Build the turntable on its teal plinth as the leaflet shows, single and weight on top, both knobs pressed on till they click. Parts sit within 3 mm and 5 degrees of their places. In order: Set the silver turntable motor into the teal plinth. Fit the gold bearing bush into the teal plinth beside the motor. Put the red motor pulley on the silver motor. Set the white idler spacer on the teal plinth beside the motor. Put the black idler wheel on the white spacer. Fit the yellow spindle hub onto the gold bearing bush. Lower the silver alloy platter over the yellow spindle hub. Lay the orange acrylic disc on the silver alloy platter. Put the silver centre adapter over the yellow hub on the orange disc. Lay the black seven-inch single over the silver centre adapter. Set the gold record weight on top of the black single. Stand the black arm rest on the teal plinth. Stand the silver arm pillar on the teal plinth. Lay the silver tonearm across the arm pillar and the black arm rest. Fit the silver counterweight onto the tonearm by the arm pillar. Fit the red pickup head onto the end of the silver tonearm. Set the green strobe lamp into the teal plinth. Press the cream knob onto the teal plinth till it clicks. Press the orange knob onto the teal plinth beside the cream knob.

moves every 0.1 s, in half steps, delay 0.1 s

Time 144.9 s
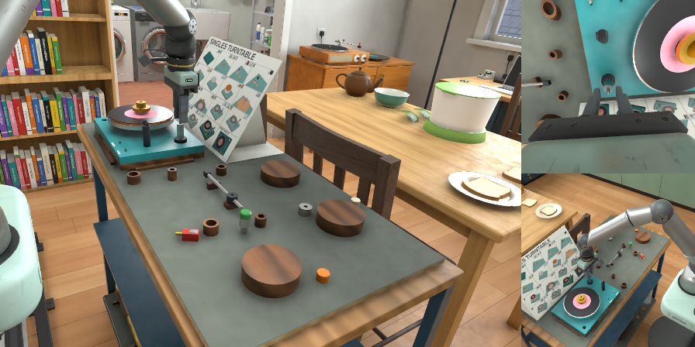C527 R455587489500600500448500585028e421487415

R533452449498550501500
R545464428500566500503
R557488410500568500500
R563510399500564500504
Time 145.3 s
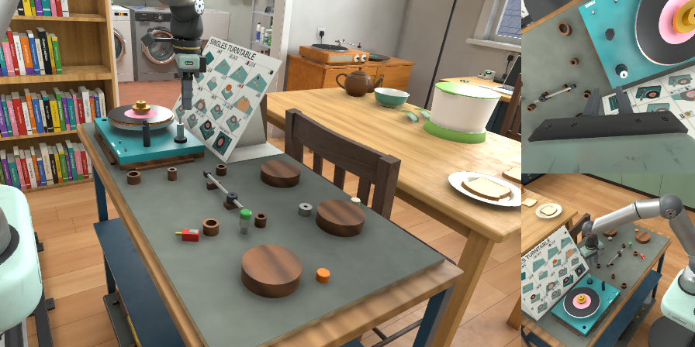C527 R463575475500600500487500599031e419479405

R565526394500560500500
R566532391500558500503
R567536393500558500500
R564542396500558500500
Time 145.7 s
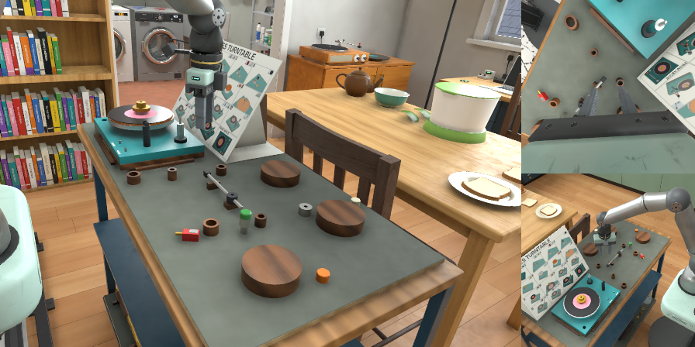C527 R478581452500600500533500594037e421477398

R559556405497562499500
R550568420497566499500
R539562438500556500500
R528548453500544500500
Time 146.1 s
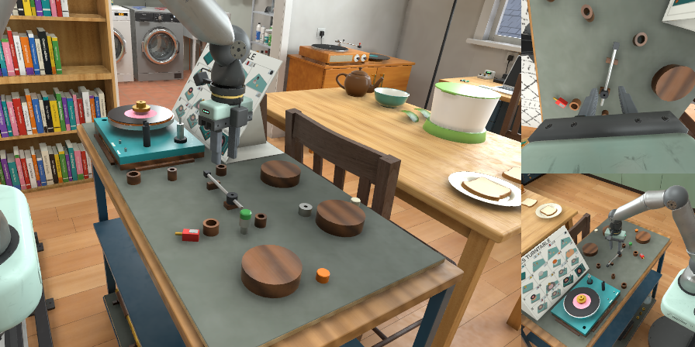C527 R489592434500600500569500572037e427479398

R518532471499528498500
R509518485499514498500
R504506494500506500500
hold
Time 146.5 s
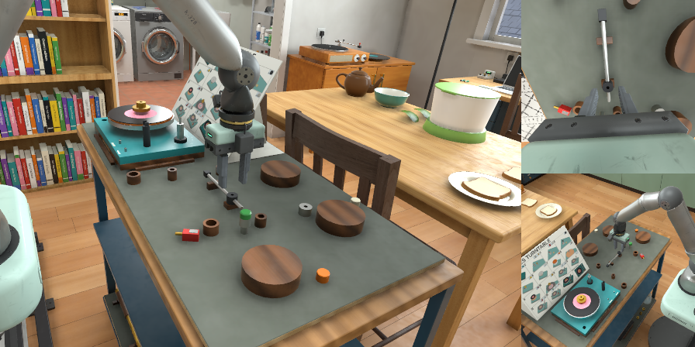C527 R494600426500600500585500553037e431482400

R500500500
hold
hold
R500518500
R499536498
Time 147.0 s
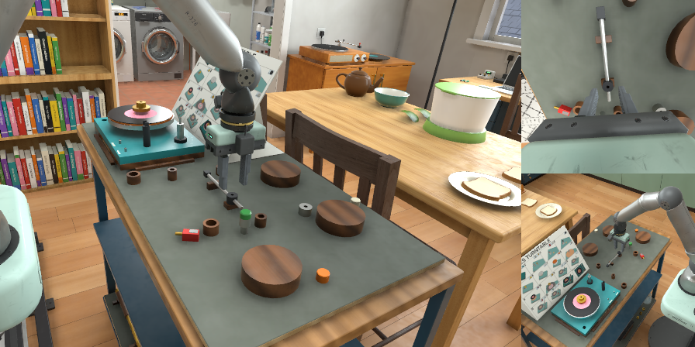C527 R494601426500600500585500553037e432482401

R501544497
R501538497
R500524500
hold
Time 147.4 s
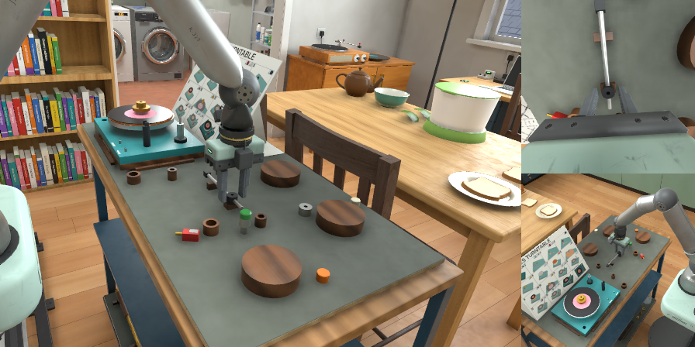C527 R494609426499600500585501553037e436485403

hold
R500500500500500500462
hold
hold
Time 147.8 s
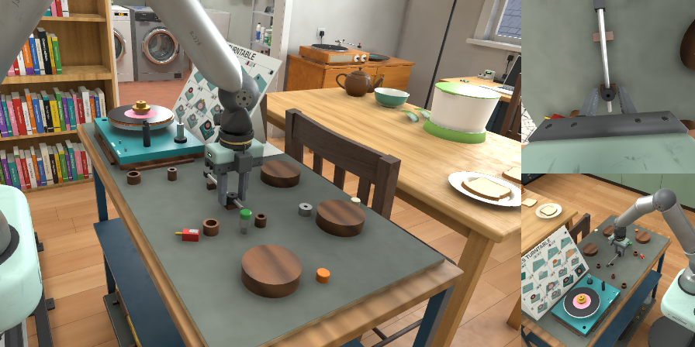C527 R494610426500600500585500553023e436485403

hold
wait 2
R501482502
R499462503500498500500
R489444516500484500500
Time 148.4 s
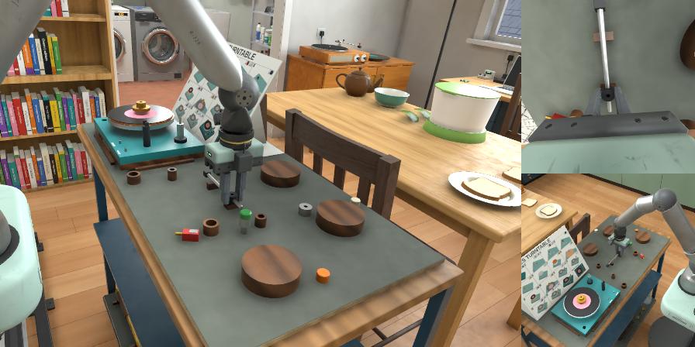C527 R494608426500600500585500553023e435485403

R480432535500466500500
R465426556500448500500
R455426572500434500500
R445436589500434500500
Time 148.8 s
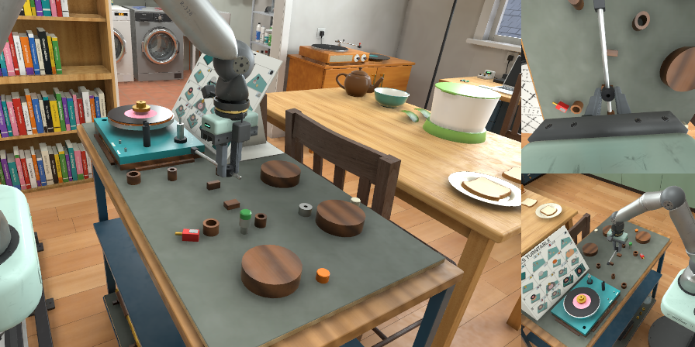C527 R488592435500600500564500577023e425478398

R439450600500438500500
R434462605498442501500
R433466607498444501500
R432470610501442502500
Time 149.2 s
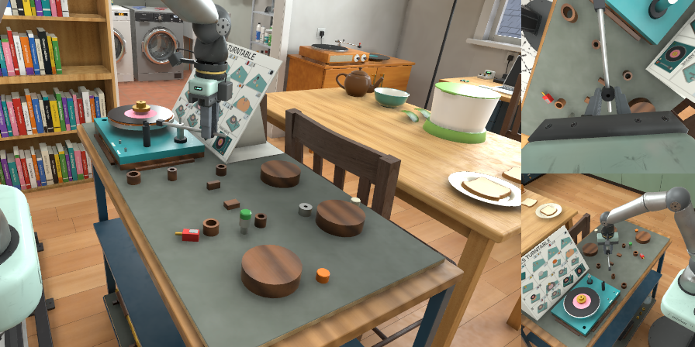C527 R476582454500600499527501596023e421478399

R435476606501440502500
R441498595500436500500
R448520581500436500500
R461526562501444502500
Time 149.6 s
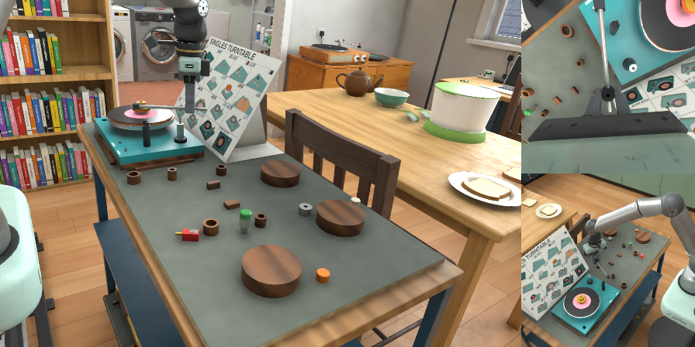C527 R460579479500600499475501597023e420483410

R474522546503456501500
R484516529502472499500
R489508516500486500500
R496504506500494500500
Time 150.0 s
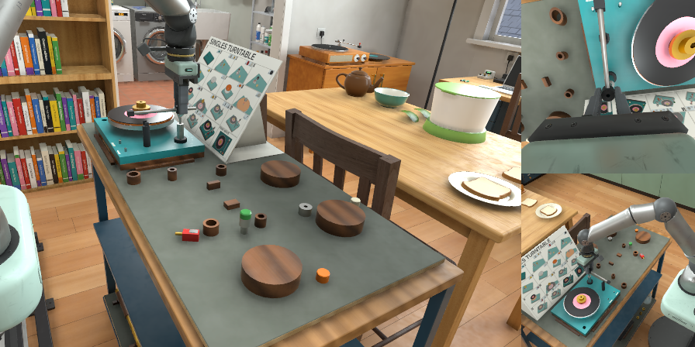C527 R455583488500600499448501585023e421486414

hold
hold
hold
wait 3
R500508500500498500500
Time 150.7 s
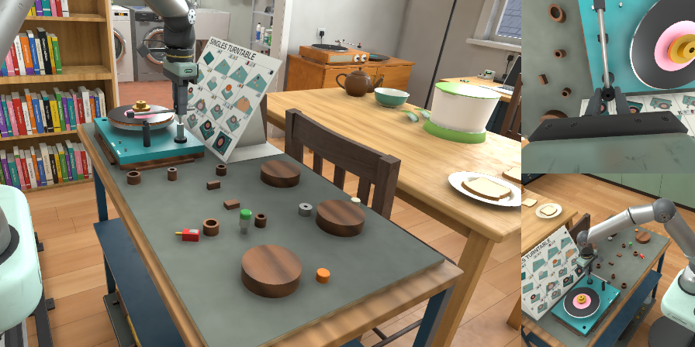C527 R454583489500600499447501585023e421486415

R500518500
R502522499
R502522499
R500522500
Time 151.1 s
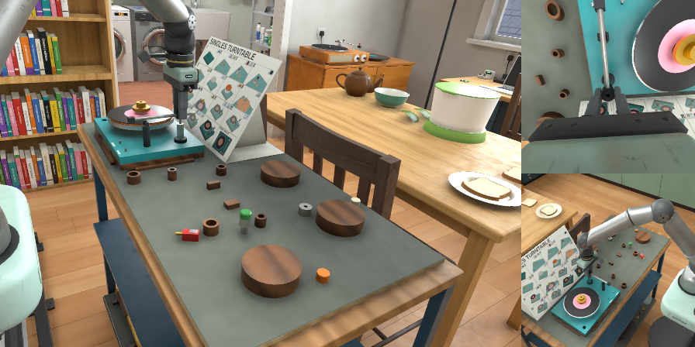C527 R455587489500600499446501584023e422487416

R500520500
R500512500
hold
hold
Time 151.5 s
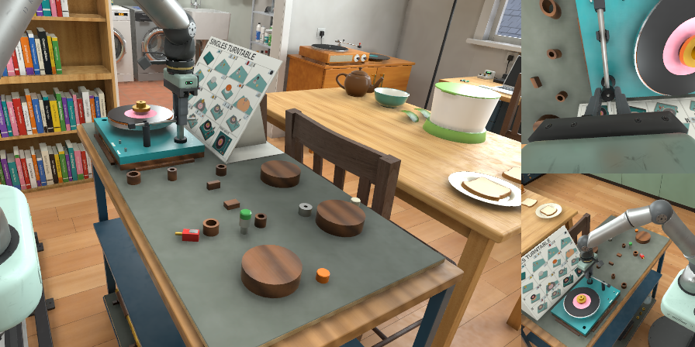C527 R455590489500600499446501584023e422488417

hold
hold
R500500500500500500511
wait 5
R500482500
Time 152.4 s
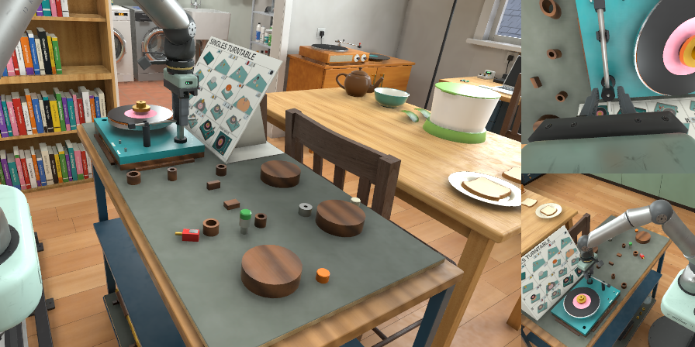C527 R455590489500600499446501584034e422488417

R502464499
R511448491502506495500
R528442479504518489500
R558444458508536479500
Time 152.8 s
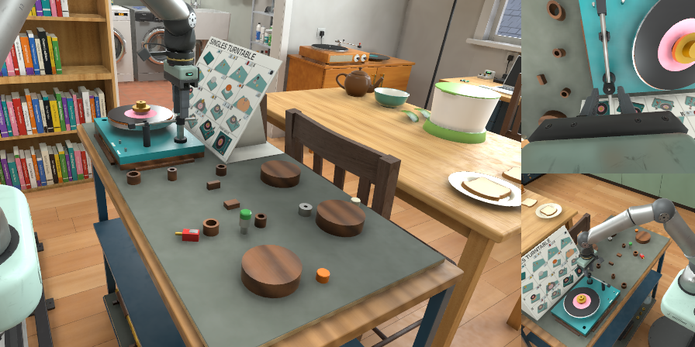C527 R456583488502600500448501585034e420485414

R588458436512550471503
R603480421511552469500
R608500417508548473503
R608516417504542474500
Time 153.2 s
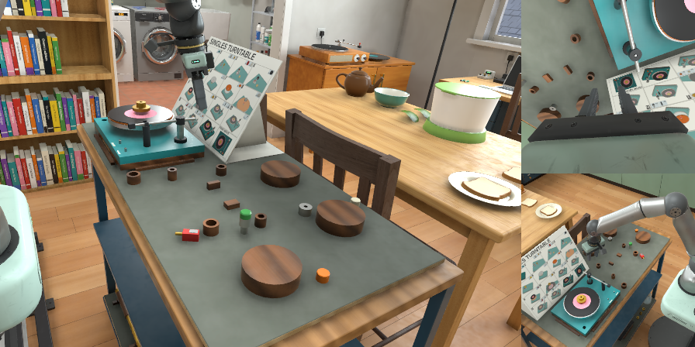C527 R476574473524597503483501599038e416478403

R607522415501538476503
R606526413499536478500e511510519
R606530413497536477500e514518529
R601538415494538476500e520530541
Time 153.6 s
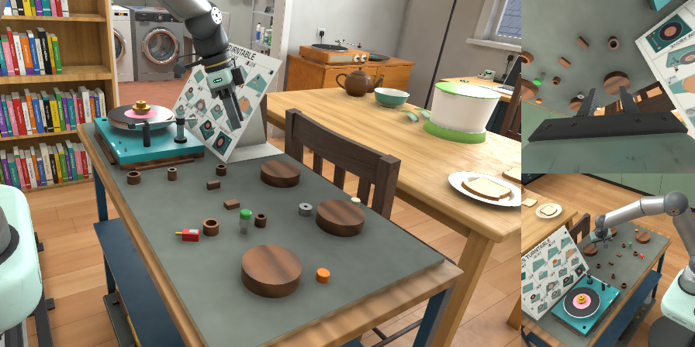C527 R497579456538592496509500600041e417479405

R597550417492540475500e523544560
R586568426490542476500e522564582
R573580436489542474500e523584595
R557574450489536479500e521584585
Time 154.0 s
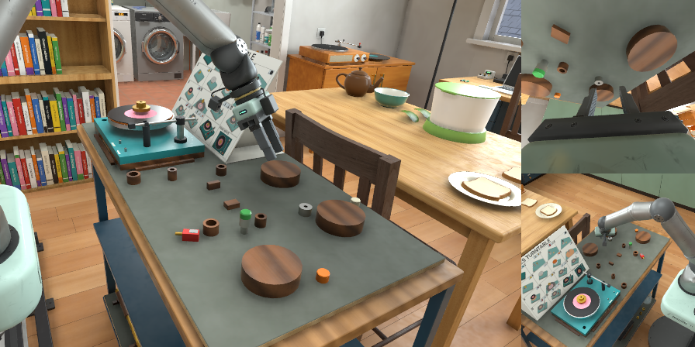C527 R520592436551582475543501590041e424493422

R542558460491528484500e520572566
R526538476495518489500e514552542
R514522487497510493500e506530524
R504508494
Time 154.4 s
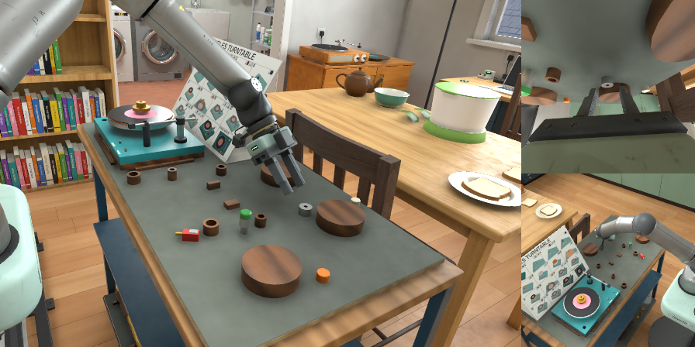C527 R528603429553575461559500581041e427505432

hold
R500502500
hold
hold
hold
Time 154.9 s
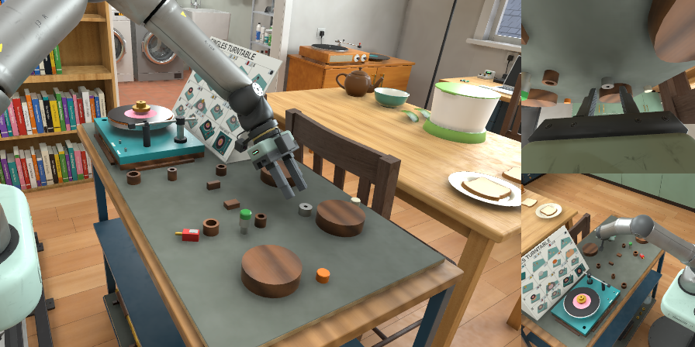C527 R528604428554574460560500580041e427505432

R512514493
R522530484
R524536481
R521530482
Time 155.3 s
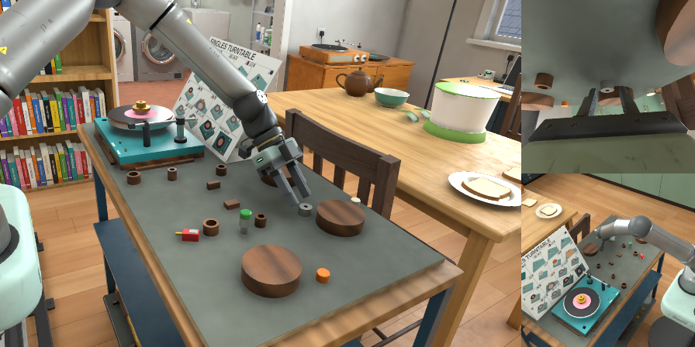C527 R532609426553574460560500580041e431509433

R513518490
R505506496
hold
R501500502500500500460
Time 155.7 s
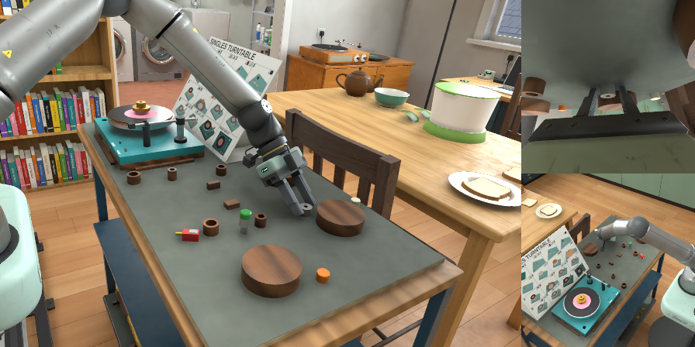C527 R534611424554574460560500580041e433511434

hold
R500500500
hold
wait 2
R498498501506500508500
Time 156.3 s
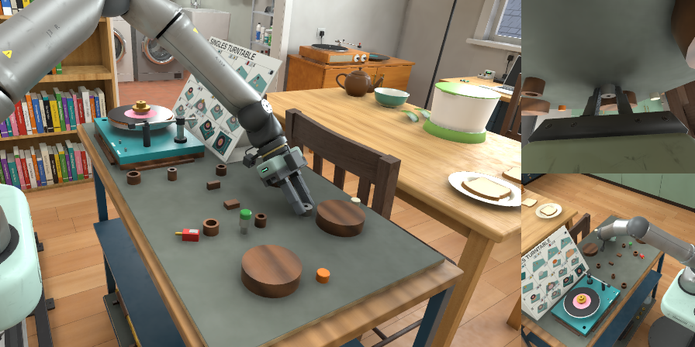C527 R534611424554574460560500580027e433511434

R496496502512500517500
R496494502522502530500
R493492505531502541500
R493490505535500546500
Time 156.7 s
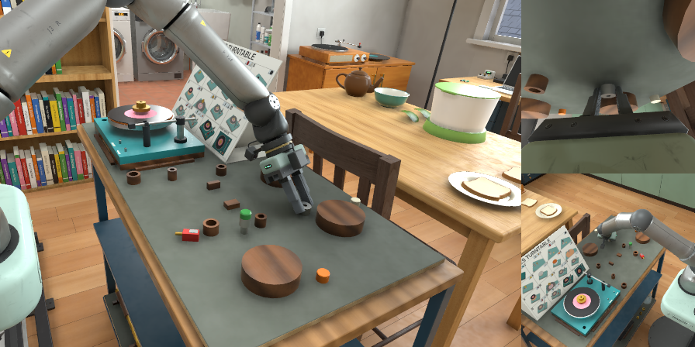C527 R533611425543584467560501580027e440505425

R492490506538500549500
R492494508540500552500
R492496508542500552500
R491500508542500552500
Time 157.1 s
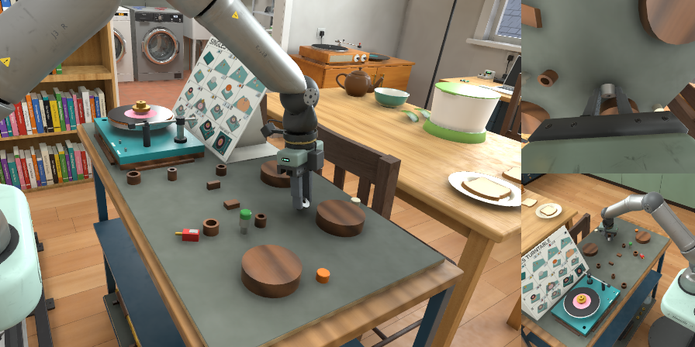C527 R531609426509599492560501580027e457500402

R491500508540500552500
R491502508540500552500
R490504507540500552500
R490508507538500549500
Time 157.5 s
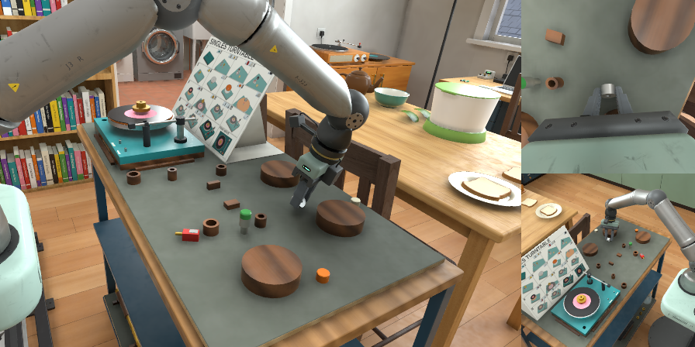C527 R529609428467591525560500580027e476515384

R492510506535500546500
R493508503526500535500
R496506502517500523510
R496504502509500511508
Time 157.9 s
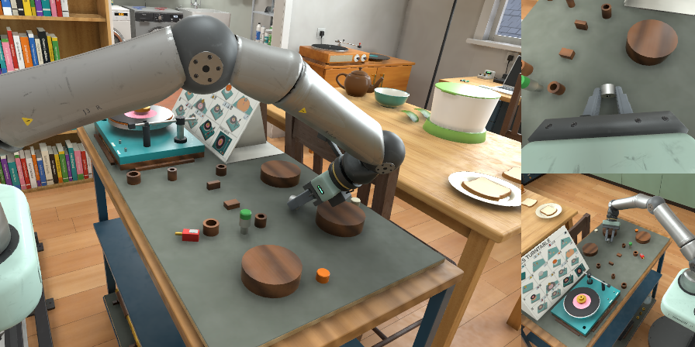C527 R527610429443570543560500580027e484531378

hold
R498500501
hold
R500502500495500493500
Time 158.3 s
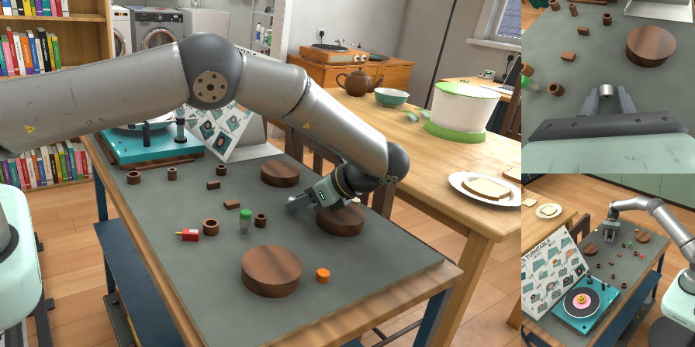C527 R527610429441567545560500580035e485532377

R500502500487500484500
R501502502477500471500
R500502500469500459500
R500502500465500454500
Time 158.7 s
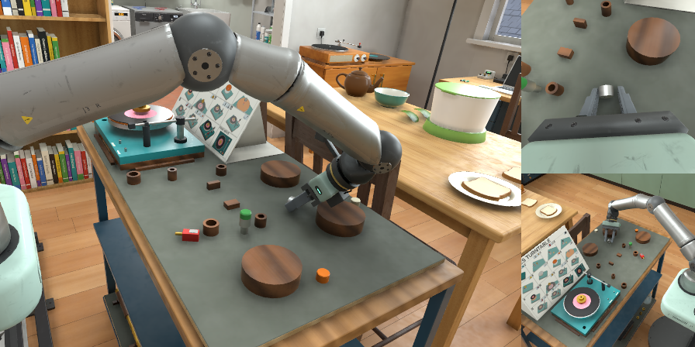C527 R527611430453581535560500580035e478519383

R500504500463500450500
R500504500463500450500
R500500500466500456500
R502500499475500467500
